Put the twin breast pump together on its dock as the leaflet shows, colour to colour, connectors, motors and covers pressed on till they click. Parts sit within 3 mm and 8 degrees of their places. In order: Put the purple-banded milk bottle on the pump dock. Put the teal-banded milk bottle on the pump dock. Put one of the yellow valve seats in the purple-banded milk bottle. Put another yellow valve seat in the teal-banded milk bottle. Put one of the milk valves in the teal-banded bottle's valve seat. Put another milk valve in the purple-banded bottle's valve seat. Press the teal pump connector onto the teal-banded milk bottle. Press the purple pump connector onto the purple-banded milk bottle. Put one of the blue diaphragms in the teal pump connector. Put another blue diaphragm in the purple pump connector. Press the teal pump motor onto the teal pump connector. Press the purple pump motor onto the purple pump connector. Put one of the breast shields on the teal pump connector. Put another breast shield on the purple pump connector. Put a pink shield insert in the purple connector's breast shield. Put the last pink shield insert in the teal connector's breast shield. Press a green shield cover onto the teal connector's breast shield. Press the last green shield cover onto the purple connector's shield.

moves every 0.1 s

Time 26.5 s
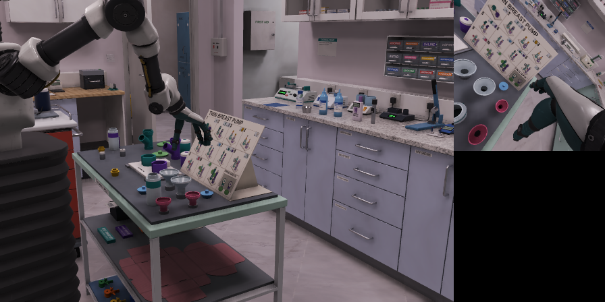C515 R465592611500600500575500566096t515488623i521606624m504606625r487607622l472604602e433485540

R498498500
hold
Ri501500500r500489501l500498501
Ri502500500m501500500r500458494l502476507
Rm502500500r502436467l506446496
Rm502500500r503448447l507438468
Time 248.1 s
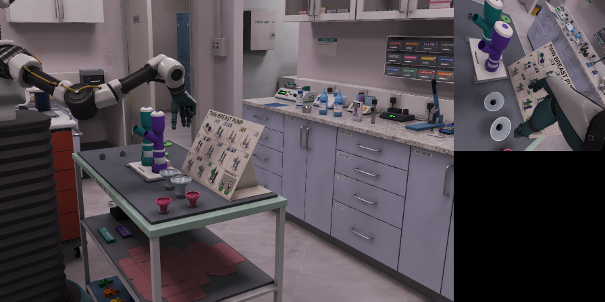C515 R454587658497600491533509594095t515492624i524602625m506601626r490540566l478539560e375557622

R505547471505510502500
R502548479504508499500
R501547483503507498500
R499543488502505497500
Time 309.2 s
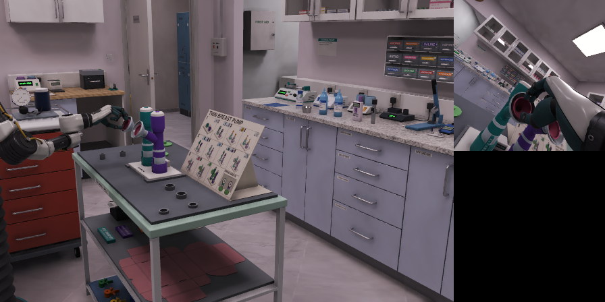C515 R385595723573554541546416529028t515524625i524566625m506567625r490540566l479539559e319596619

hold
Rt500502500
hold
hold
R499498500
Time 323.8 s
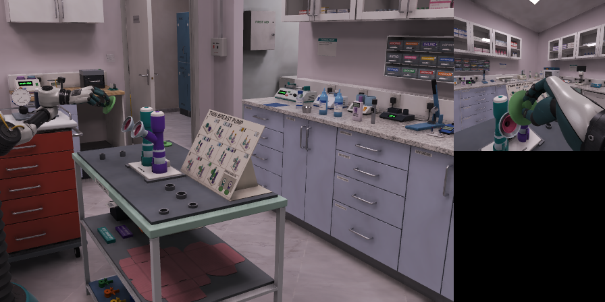C515 R370573714572555543569440460012t515533624i524560625m506561625r490543556l478542551e301591631

R506510505501500499500
R511518508
R514525510
R514527510
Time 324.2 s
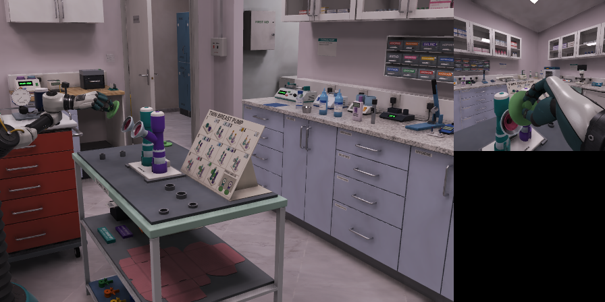C515 R375580716572554543569440459012t514533624i524560625m505561624r490543556l478542551e298594634

R511526509
R507521507
R505516506
R503511505
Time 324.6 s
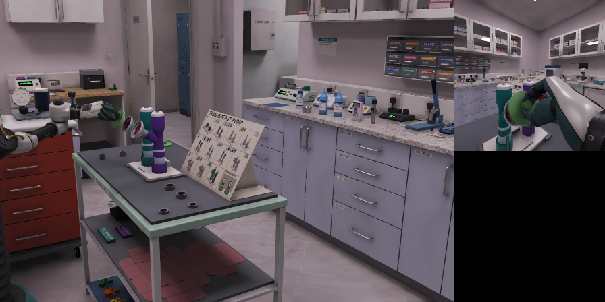C515 R379590719572554543569440459012t514533624i524560625m505561624r490543556l478542551e294598638

R502504503
R500501502500499501500
hold
hold
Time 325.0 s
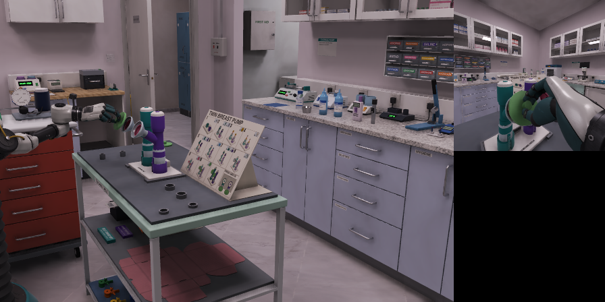C515 R379591720572554544570441460012t514533624i524560625m505561624r490543556l478542551e294598639

hold
hold
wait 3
R507499505497501503500
R514500510494501507500
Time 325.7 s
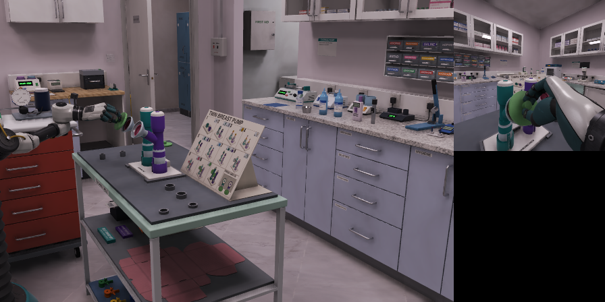C515 R381591721570557542571442461012t514533624i524560625m505561624r490543556l478542551e294599640

R514500510494501509500
R509501507495500507500
R504501504498500504500
R501501502
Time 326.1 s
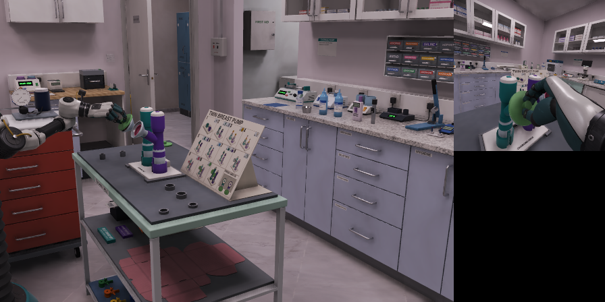C515 R385593723565565539576446464012t514533624i524560625m505561624r490543556l478542551e297599647

R499502500501500499500
R499503500501500497500
R499504500503500495500
R500504501504500493500
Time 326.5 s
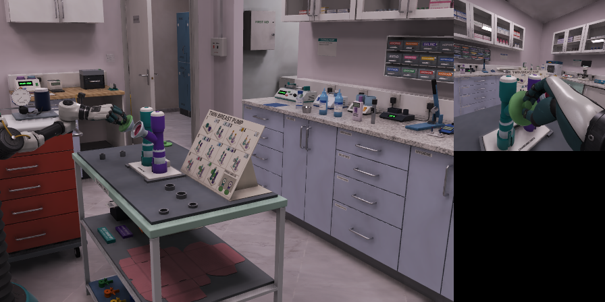C515 R385594723568561540573444462012t514533624i524560625m505561624r490543556l478542551e296599646

R500504501505500492500
R501504502505500492500
R500503502503500495500
hold
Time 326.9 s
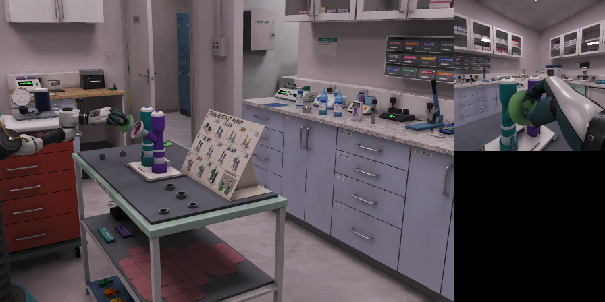C515 R385595724573552543568439459012t515533624i524560625m505561624r490543556l478542551e294600645

hold
hold
R502506502499500501500
R502513502499501502500
R503518502499501504500t501519494i498490496
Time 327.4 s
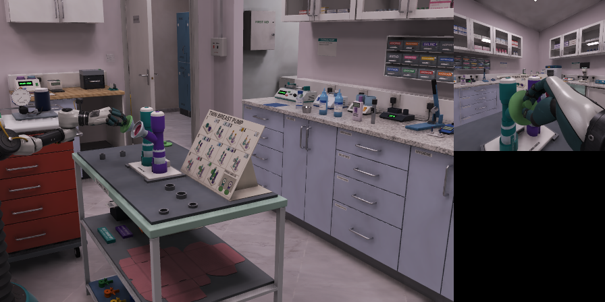C515 R385596724574552543568439458012t515534623i524561625m505561625r490543556l478542551e294600646

R505521503t502521492m500490496
R508521504498500505500
R508518503498500504500
R506511503498500503500
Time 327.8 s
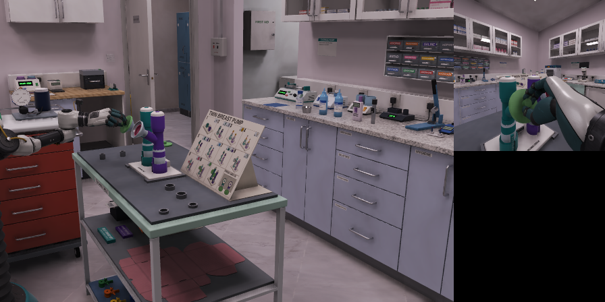C515 R384597724574552543567439458011t516537623i526564625m505563625r490543556l478542551e293601647

R504504501499500502500
R497495498499500501500
R491487494500500500500
R490487495
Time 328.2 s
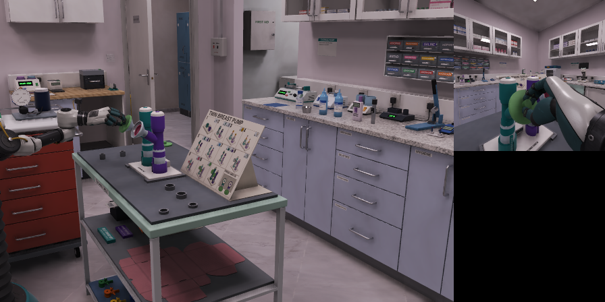C515 R384594723574552543567439458011t516535623i525562625m505562625r490543556l478542551e293600644

R492490498
R495496500
hold
hold
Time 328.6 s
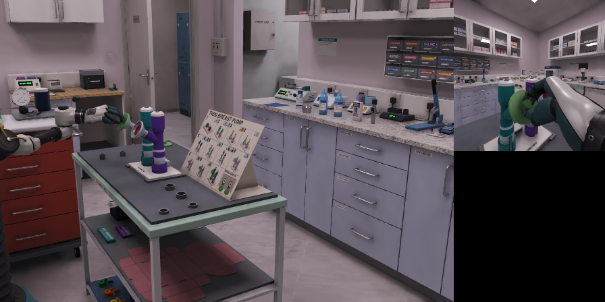C515 R382593722574552543567439458011t516535623i525562625m505562625r490543556l478542551e293600643

hold
R503501503501501501500
R505502505502502502500
R506503506502502502500
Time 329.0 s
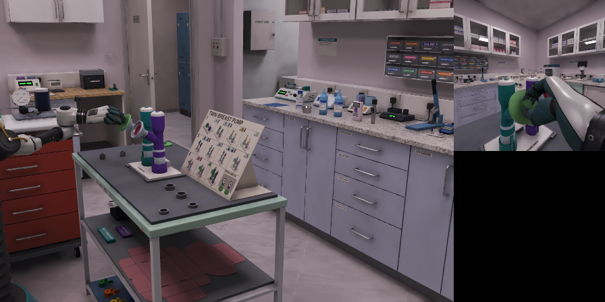C515 R384594723573553542568441456011t516535623i525562625m505562625r490543556l478542551e293600645

R505503505
R504503503502501500500
R502503502504502499500
hold
